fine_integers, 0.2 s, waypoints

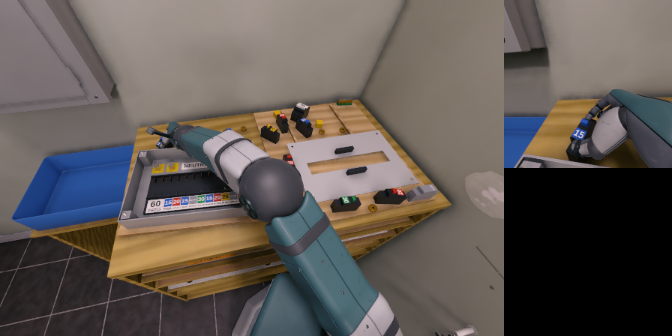R 318 760 59, -30 64 -70, 90 43 0, 27, tips 16 18 124, 15 74 125, 7 45 63. Base. Head 29 53. Camera 5 209 597, 53 29 -79, 48 -88 0
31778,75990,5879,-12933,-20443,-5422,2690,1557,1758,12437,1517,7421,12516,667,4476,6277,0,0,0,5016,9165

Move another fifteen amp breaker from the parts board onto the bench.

31777,75988,5285,-12925,-20640,-5296,1187,1611,2863,12261,1626,6351,12337,669,4485,6279,3,0,-6,5013,9164
